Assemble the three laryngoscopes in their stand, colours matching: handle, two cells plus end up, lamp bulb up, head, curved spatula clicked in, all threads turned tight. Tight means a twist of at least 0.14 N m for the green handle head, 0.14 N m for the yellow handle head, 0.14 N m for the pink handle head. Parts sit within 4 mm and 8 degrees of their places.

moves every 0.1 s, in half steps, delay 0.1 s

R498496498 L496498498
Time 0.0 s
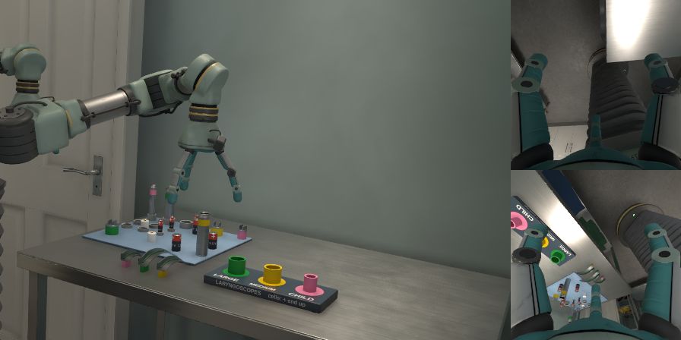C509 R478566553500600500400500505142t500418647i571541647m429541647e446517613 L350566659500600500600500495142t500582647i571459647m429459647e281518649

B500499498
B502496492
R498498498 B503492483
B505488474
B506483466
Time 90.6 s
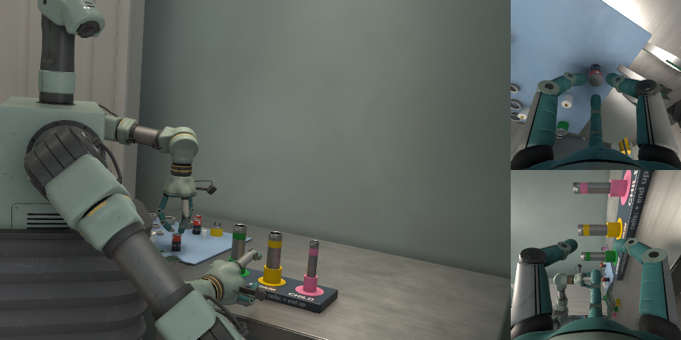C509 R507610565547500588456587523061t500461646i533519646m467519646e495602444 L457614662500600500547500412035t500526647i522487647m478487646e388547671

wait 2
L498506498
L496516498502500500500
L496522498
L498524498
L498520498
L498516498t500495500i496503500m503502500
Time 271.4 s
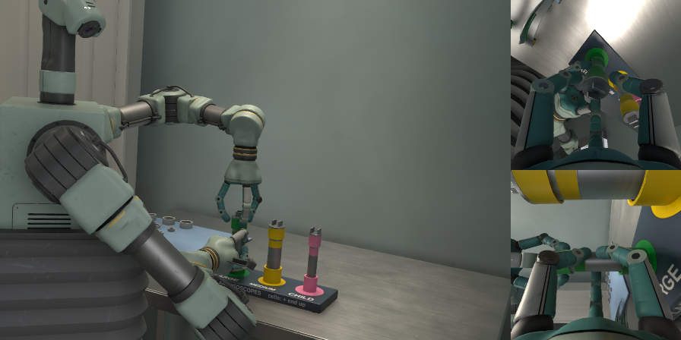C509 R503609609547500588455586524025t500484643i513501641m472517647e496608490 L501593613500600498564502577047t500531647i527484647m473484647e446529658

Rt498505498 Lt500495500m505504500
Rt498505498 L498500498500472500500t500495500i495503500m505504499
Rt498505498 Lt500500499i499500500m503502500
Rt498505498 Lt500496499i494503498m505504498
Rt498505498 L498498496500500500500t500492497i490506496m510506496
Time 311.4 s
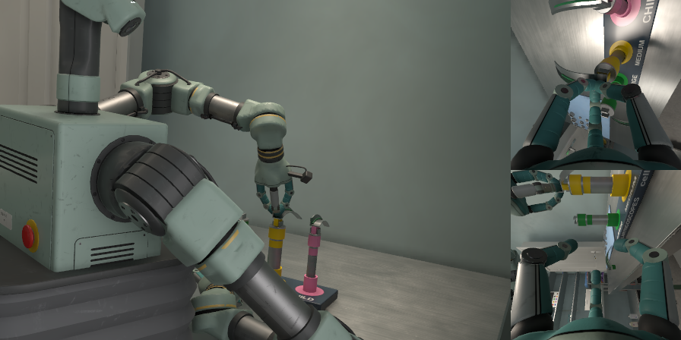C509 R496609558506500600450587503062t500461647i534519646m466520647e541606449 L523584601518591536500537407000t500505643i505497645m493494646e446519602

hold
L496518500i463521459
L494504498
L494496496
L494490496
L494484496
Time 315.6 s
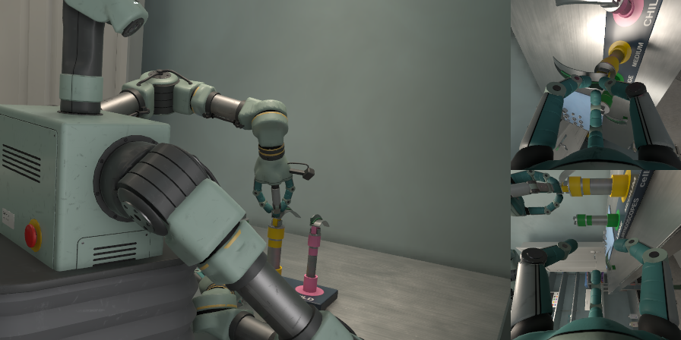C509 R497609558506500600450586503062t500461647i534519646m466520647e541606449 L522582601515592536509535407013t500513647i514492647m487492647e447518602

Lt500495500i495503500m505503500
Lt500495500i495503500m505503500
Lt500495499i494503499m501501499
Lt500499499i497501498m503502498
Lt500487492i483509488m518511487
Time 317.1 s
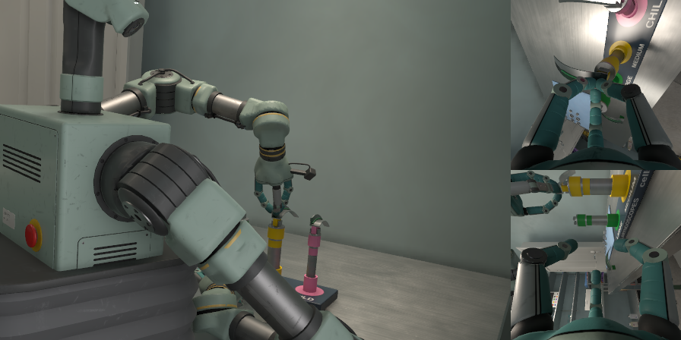C509 R496609558506500600450586503062t500461647i534519646m466520647e541606449 L522582600514591539515537408003t500508646i509497646m491494647e448518601

Lt500507500i505496500m495497499
Lt500507501i505496501m494497500
Li504496501m496498500
hold
L496494500
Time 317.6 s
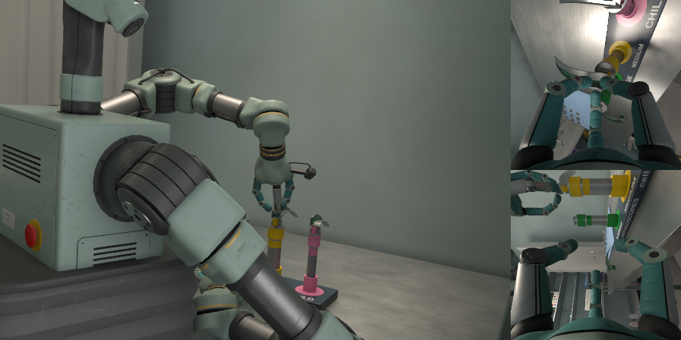C509 R497609558506500600450586503062t500461647i534519646m466520647e541606449 L522582600514591539515537408017t500516646i514492646m485491646e448517601

L496470500t500501500m500501500
L492442499t500503500i503499500m499500500
L468426506
L435432514498502500500
L400466521
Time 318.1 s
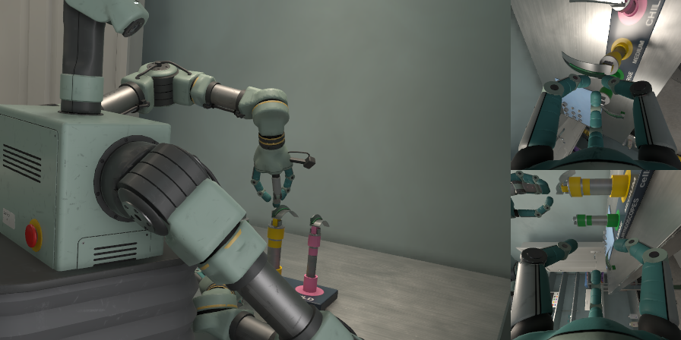C509 R497609558506500600450586503062t500461647i534519646m466520647e541606449 L520574601514591539515537408021t500519646i516491646m484491646e446513601

L378506528496504500500
L368538531496504500500
L366556531496504502500
L366562529496504502500
L366564529496502502500
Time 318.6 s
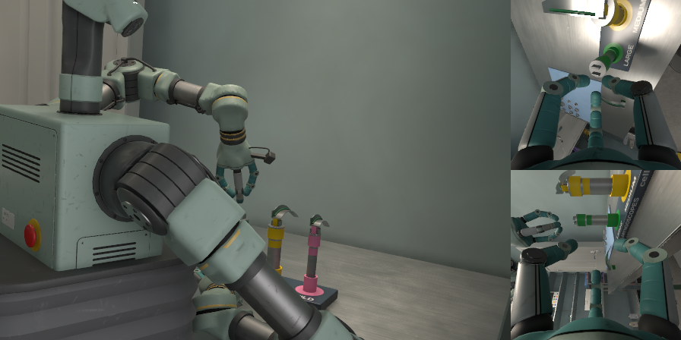C509 R496609558506500600450586503062t500461647i534519646m466520647e541606449 L496577606515592536512534407022t500519646i517491646m484491646e425513609

L366564529496502502500
L366564529496502502500
L366564527496504502500
L366564527496504502500
L366564527496504502500
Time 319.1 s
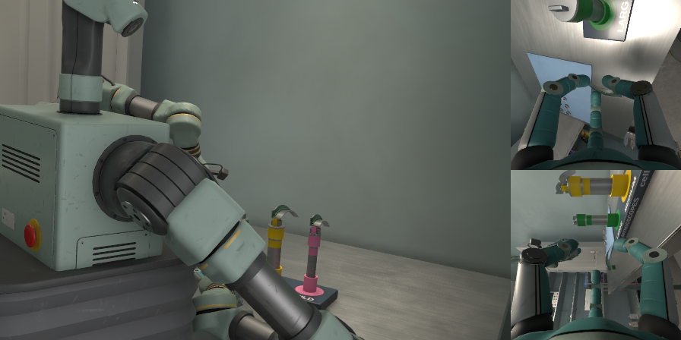C509 R496609558506500600450586503062t500461647i534519646m466520647e541606449 L470590612515593533510532406022t500519646i517491646m484491646e399523615

L366564527496504502500
L372566527
L380568526496502502500
L411568518
L443564510498502502500
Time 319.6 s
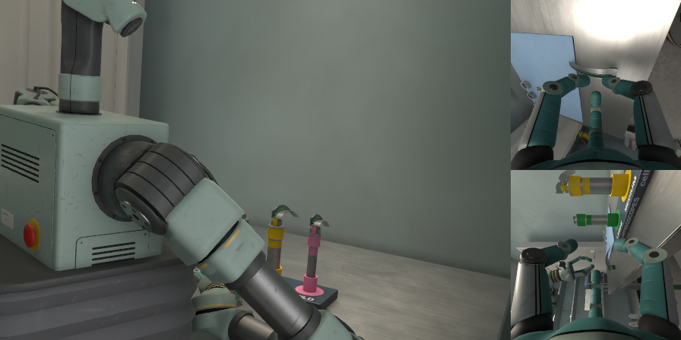C509 R496609558506500600450587503062t500461647i534519646m466520647e541606449 L445604618515594530508529405022t500519646i517491646m484491646e370535612

L474546502
L490526499
hold
hold
hold
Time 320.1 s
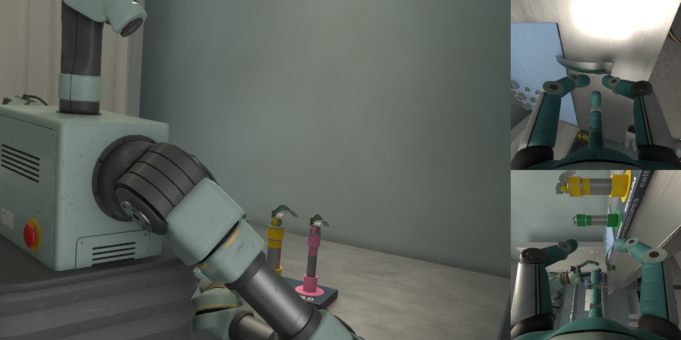C509 R497609558506500600450586503062t500461647i534519646m466520647e541606448 L440611619515594530507529405022t500519646i517491646m484491646e363540610

hold
hold
hold
L502496496
hold
L502496496
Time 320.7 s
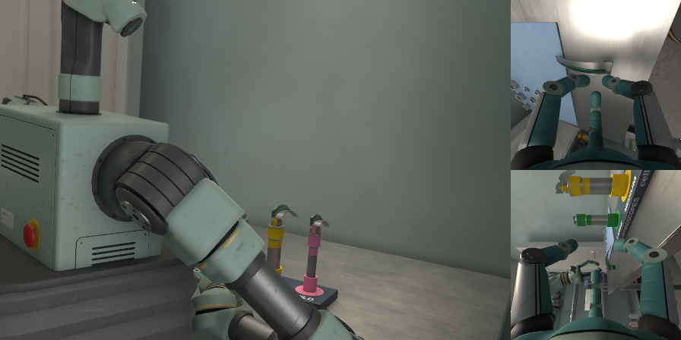C509 R496609558506500600450586503062t500461647i534519646m466520647e541606449 L440611619515594530507529405022t500519646i517491646m484491646e364540610

hold
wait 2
L500512496502500498500
L498528496504502496500
L498544496
L496550498506504496500
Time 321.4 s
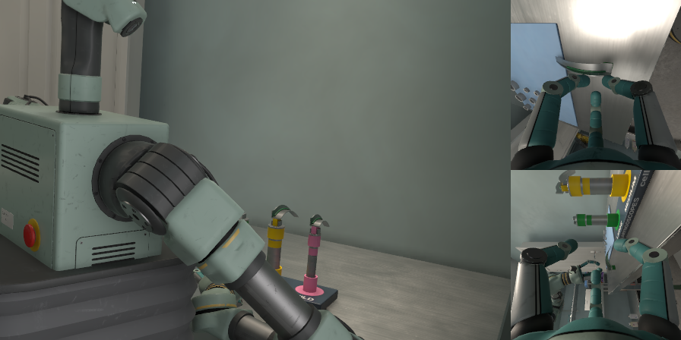C509 R496609558506500600450586503062t500461647i534519646m466520647e541606449 L441613619516594530507530405022t500519646i517491646m484491646e364541610

L498546498
L498540498
L500530498
L500524498t500496500i497501500m503502500
L500516500i496502500m504502500
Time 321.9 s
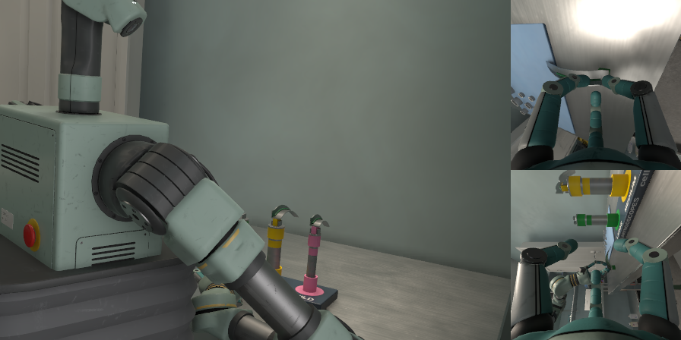C509 R496609558506500600450587503062t500461647i534519646m466520647e541606449 L440622619518593532506532405022t500519646i517491646m484491646e365544610

L500510498t500496500
L500504498t500496500i496502500m504502500
Lt500496500i496502500m504502500
Lt500496500i496502500m504502500
Lt500496500i496502500m504503500
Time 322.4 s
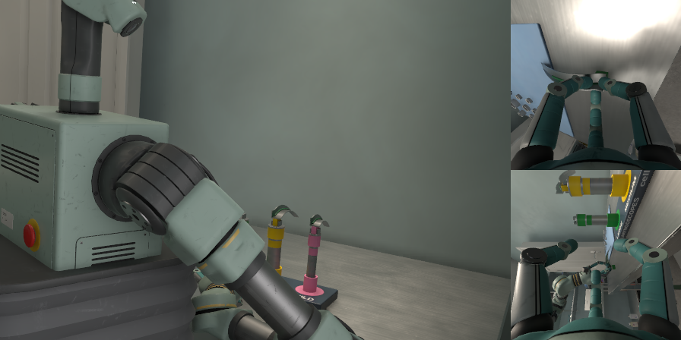C509 R496609558506500600450587503062t500461647i534519646m466520647e541606449 L441625619518593532506532405010t500513646i512493646m489494647e365544611

Lt500496500i496502500m499500500
Lt500496500i496502500
L500494498t500496500i495503500m499500499
L500478498t500496500
L506454496t500488493i484510488m518511489
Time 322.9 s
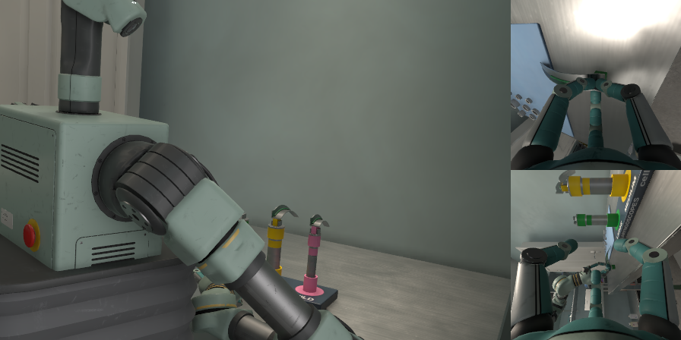C509 R496609558506500600450586503062t500461647i534519646m466520647e541606449 L441625619518593532506532405003t500508647i507496647m489493647e365544611

L526428494t500476482i470518471m533519473
L553408490t500468472i462522454m540523458
L581398485500500502500i463522457m538522460e580444527
L599396485t500469474i463522457m538522460e604434529
L609396483t500470475
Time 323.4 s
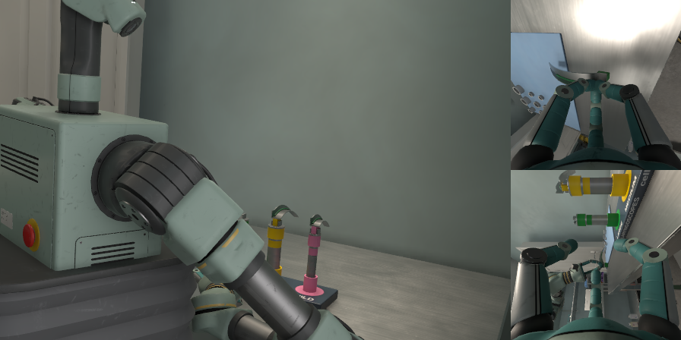C509 R496609558506500600450587503062t500461647i534519646m466520647e541606448 L447612618518593532506532405000t500505645i505497646m492496645e370540612

L612398481500500502500
L612398481500500502500
L612398481500500502500
L612398481
L614398480500500502500
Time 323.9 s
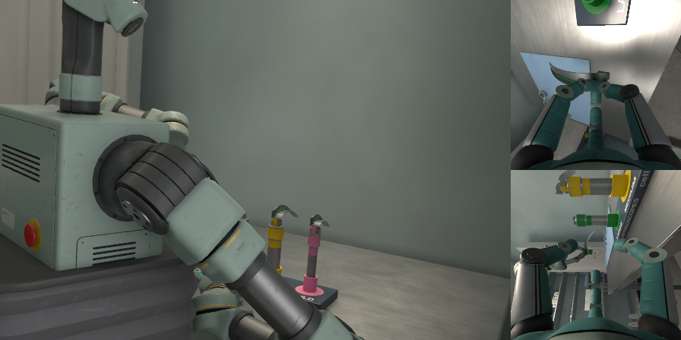C509 R496609558506500600450586503062t500461647i534519646m466520647e541606449 L468593616516593532505531405000t500505645i505497646m492496645e392526616

L614398480
L614404480
L610428481
L601460483500500500500
L573498487
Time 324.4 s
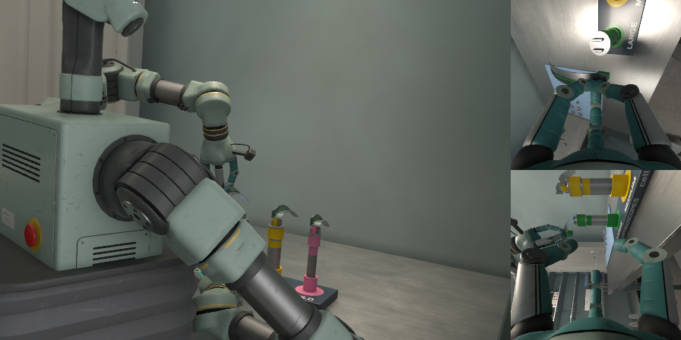C509 R496609558506500600450586503062t500461647i534519646m466520647e541606449 L491575613515594532505531405000t500505645i505497646m492496645e414514612

L541526493
L514528497500500500500
L500518498
hold
hold
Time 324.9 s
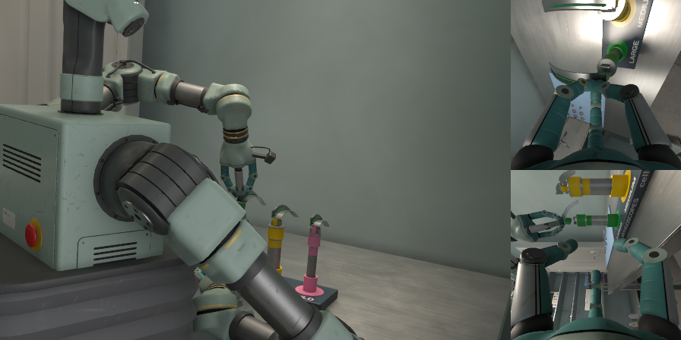C509 R497609558506500600450586503062t500461647i534519646m466520647e541606449 L500577612514594531505531405000t500505645i505497646m492496645e423515611

hold
L500498498
L500498498502500500500
L500502496512500495500
L499506492523500492500
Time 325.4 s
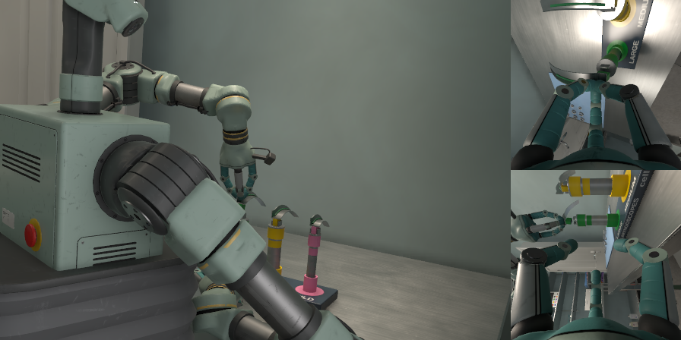C509 R496609558506500600450586503062t500461647i534519646m466520647e541606448 L500578612514594532505531405000t500505645i505497646m492496645e423515611

L499512490523500492500
L499516492
L500518494
L500520498
L500514498
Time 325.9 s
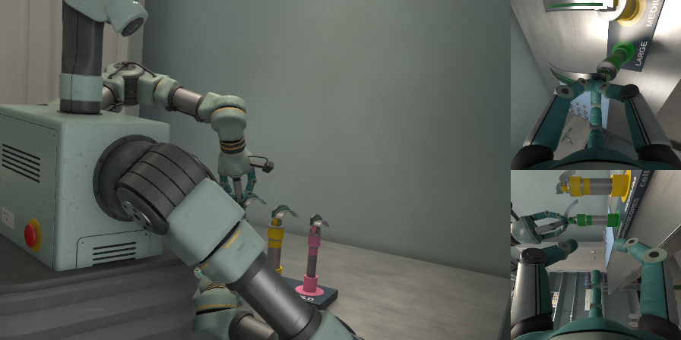C509 R496609558506500600450586503062t500461647i534519646m466520647e541606449 L500581611518589541506541409000t500505645i505497646m492496645e424515611

L498508498
hold
hold
hold
hold
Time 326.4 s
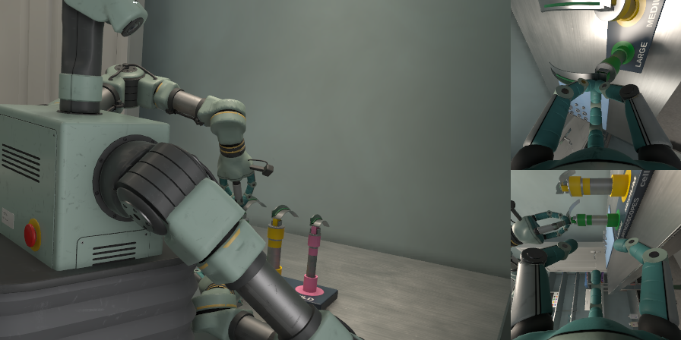C509 R496609558506500600450586503062t500461647i534519646m466520647e541606449 L500582611518589542506541409000t500504645i505497646m492496645e425516611

hold
L500504500
L500508500
L500512500
L500516500
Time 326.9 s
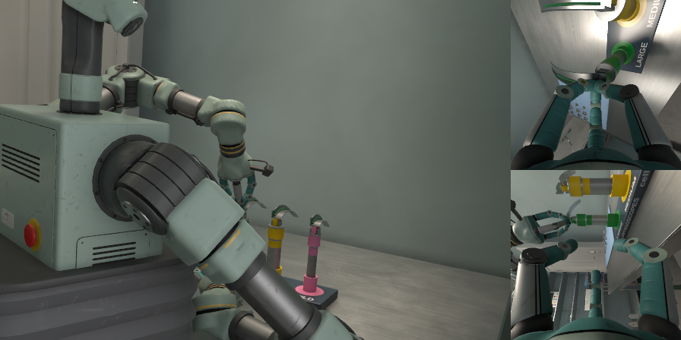C509 R496609558506500600450586503062t500461647i534519646m466520647e541606449 L500582611518589542506541409000t500504644i505496646m492495645e425517611

L500522502
L500526502
L500530502
L502532502
L502532502
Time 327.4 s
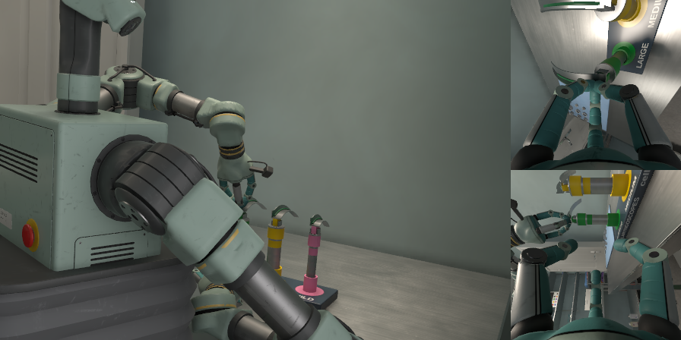C509 R496609558506500600450587503062t500461647i534519646m466520647e541606449 L500583611519589542507542409000t500503644i505496646m493494645e425517611

hold
Lt500472477
hold
L500530502
hold
L498528502
L498516500
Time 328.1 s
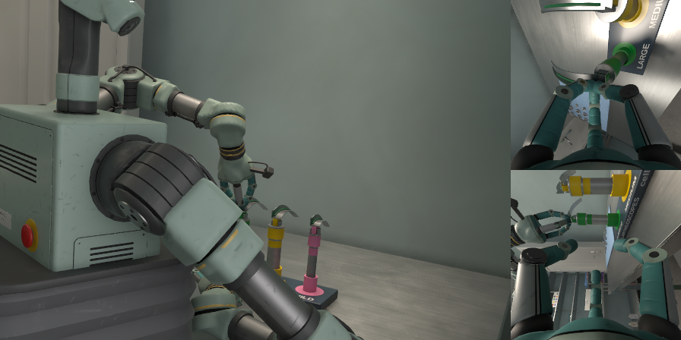C509 R496609558506500600450587503062t500461647i534519646m466520647e541606449 L501583612519588543507542410000t500503643i505495646m493493645e426518611

L496502498
L496494496
L496488496
L496482496
L496478496
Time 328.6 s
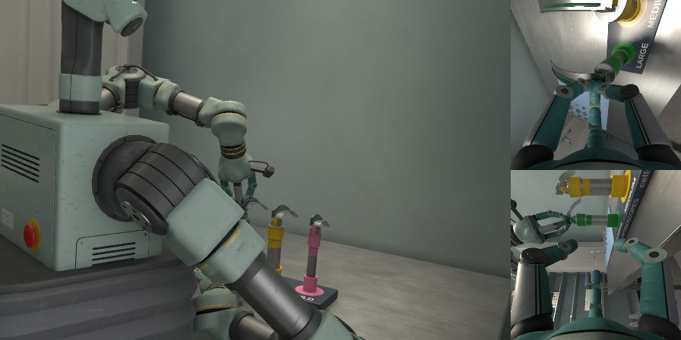C509 R497609558506500600450586503062t500461647i534519646m466520647e541606449 L501583612518589542506541409000t500503644i505496646m493494645e425517611

L496478496t500471476
hold
hold
hold
hold
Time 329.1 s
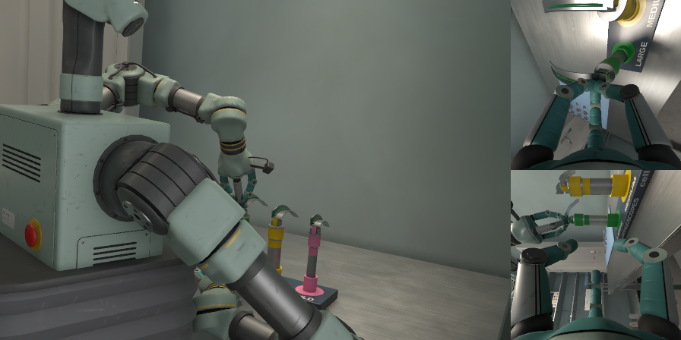C509 R496609558506500600450586503062t500461647i534519646m466520647e541606448 L500581611518589541506541409000t500504644i505497646m493495645e425515611

hold
L498494496
hold
hold
hold
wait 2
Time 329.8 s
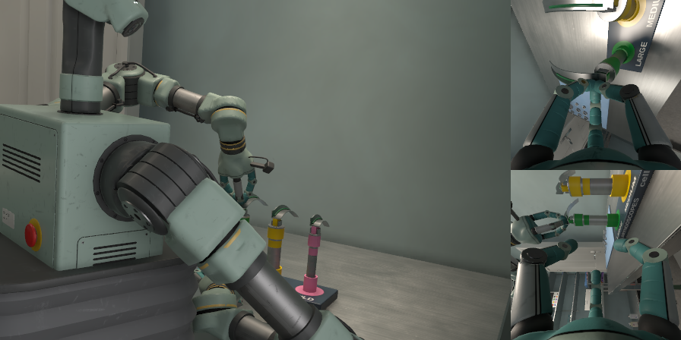C509 R496609558506500600450586503062t500461647i534519646m466520647e541606448 L500581611518589541506541409000t500504644i505497646m493495645e425515610

hold
hold
L496502500500500498500
L492508499498500494500
L492510499
L494506500t500477483i469518470m531519472
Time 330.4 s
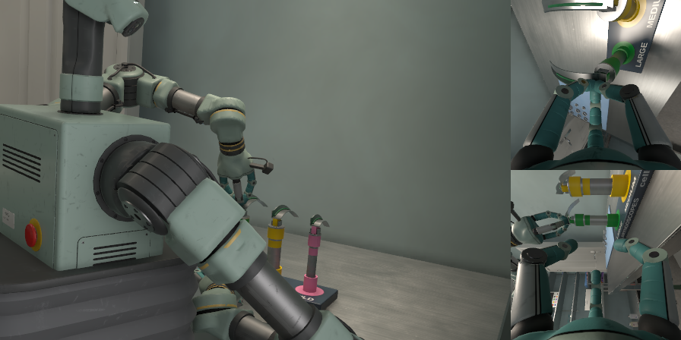C509 R496609558506500600450586503062t500461647i534519646m466520647e541606449 L500582611520589541507540409000t500504644i505497646m493495645e423517611

Lt500492495i488507492m512507493
L498496498t500501500i501500500m499500500
Lt500502500i502499500m499499500
Lt500502499i502498499m498498499
Lt500503499i503498499m498498499
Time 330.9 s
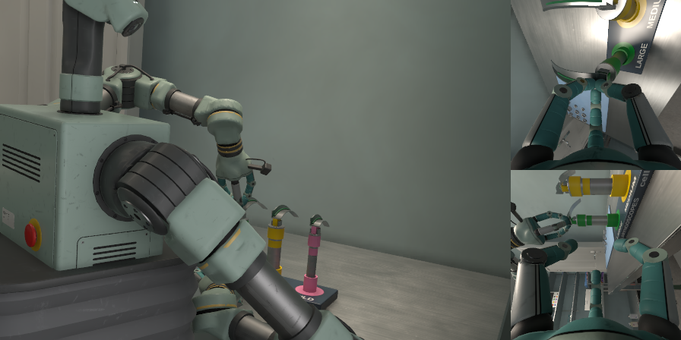C509 R496609558506500600450586503062t500461647i534519646m466520647e541606449 L500582612520589541507540409003t500507645i507496647m489494646e423517612

Lt500508501i507496500m494496500
Lt500509502i507496501m493496501
Li506497501m496498501
Lt500504501m499500500
Lm501501500
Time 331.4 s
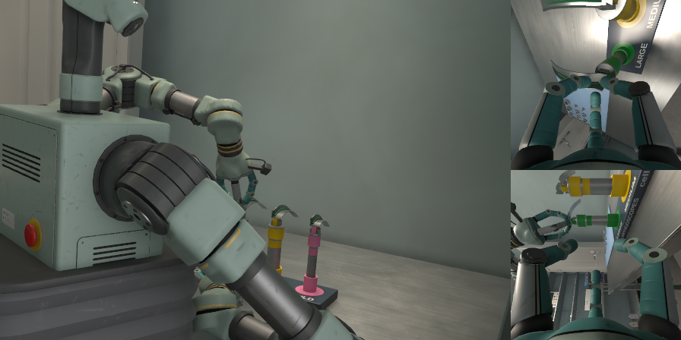C509 R496609558506500600450586503062t500461647i534519646m466520647e541606449 L500582612520589541507540409020t500517646i515491647m483490646e423517612

hold
L496498498
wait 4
L498466498
L496434494t500505500i504498500m496498500
L489400479t500513500i511494500m489494500
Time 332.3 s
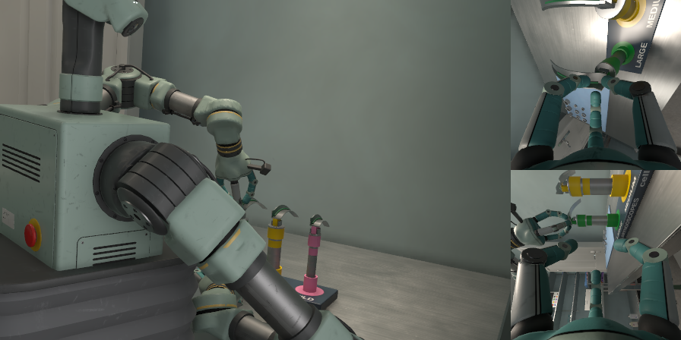C509 R496609558506500600450586503062t500461647i534519646m466520647e541606449 L499582612520589541507540409020t500518646i516491647m484491646e422517612

L475390454t500519500i517491500m483491500
L457408421i514492500
L443436394
L436468381m497498500
L439486388
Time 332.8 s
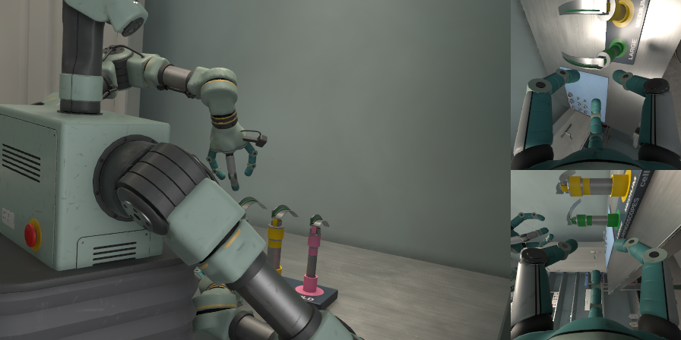C509 R496609558506500600450586503062t500461647i534519646m466520647e541606448 L495564602521589541507540409058t500537646i532482647m468482646e419505608

L455494419
hold
hold
hold
hold
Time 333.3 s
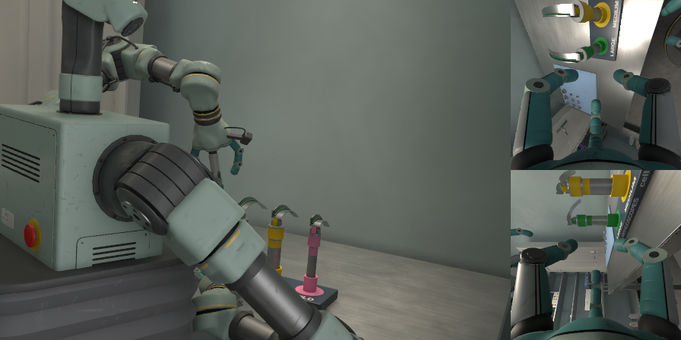C509 R496609558506500600450586503062t500461647i534519646m466520647e541606449 L487563587520589541507540409060t500538646i533481647m467481646e420501605

hold
L498498498
hold
hold
hold
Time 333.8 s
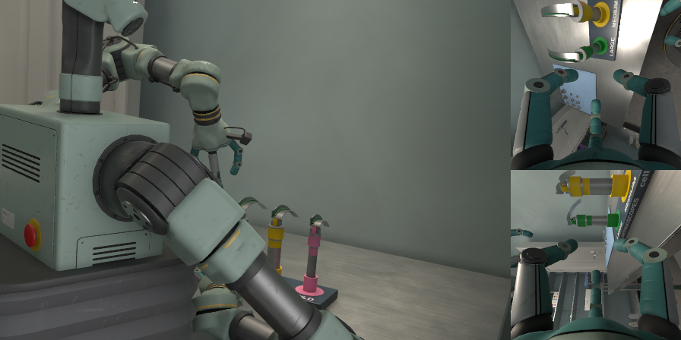C509 R496609558506500600450586503062t500461647i534519646m466520647e541606449 L487563587520589541507540409060t500538646i533481647m467481646e420501605

hold
hold
hold
